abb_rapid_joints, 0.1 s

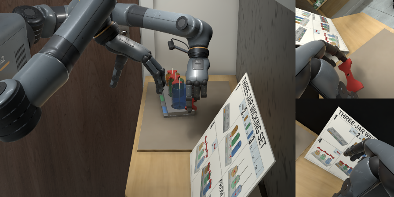R joints 77 63 -43 117 -109 97 -115, 479 -74 284, 0 0 -100, 100 0 0, 96, tips 17 -13 122, 29 106 123, 6 107 125, -18 107 121. L joints 65 64 -59 86 117 -69 -58, 608 192 104, 1 0 -100, -4 100 0, 45, tips 17 -6 123, 27 -90 125, 6 -44 66, -13 -42 59. Torso joints 631. Base. Camera 663 -1103 753, -14 89 -44, 99 13 -4
T_ROB_R: MoveAbsJ [77.4,63.5,-43.0,117.3,-109.3,97.4,-115.2], vmax, fine, tool0;
T_ROB_R: g_MoveTo 96.0;
T_ROB_R: Set_thumb [16.8,-12.7,121.9];
T_ROB_R: Set_index [29.1,106.0,123.5];
T_ROB_R: Set_middle [5.6,107.0,124.6];
T_ROB_R: Set_ring [-18.0,106.8,121.1];
T_ROB_L: MoveAbsJ [64.8,63.6,-58.9,86.3,117.0,-69.2,-58.5], vmax, fine, tool0;
T_ROB_L: g_MoveTo 44.6;
T_ROB_L: Set_thumb [16.6,-5.6,123.3];
T_ROB_L: Set_index [27.5,-89.8,125.0];
T_ROB_L: Set_middle [5.6,-43.6,65.6];
T_ROB_L: Set_ring [-13.4,-41.6,58.9];
Set_torso [630.5];
Set_base [0.0,0.0,0.0];

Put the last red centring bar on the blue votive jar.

T_ROB_R: MoveAbsJ [77.4,63.5,-43.1,117.4,-109.3,97.5,-115.2], vmax, fine, tool0;
T_ROB_L: MoveAbsJ [63.4,71.0,-55.9,90.6,119.6,-70.5,-57.1], vmax, fine, tool0;
T_ROB_L: g_MoveTo 29.8;
T_ROB_L: Set_thumb [16.8,-11.0,123.5];
T_ROB_L: Set_index [27.5,-83.8,125.2];
T_ROB_L: Set_middle [5.6,-43.6,65.5];
T_ROB_L: Set_ring [-13.3,-41.7,58.8];
Set_base [0.1,0.1,0.0];
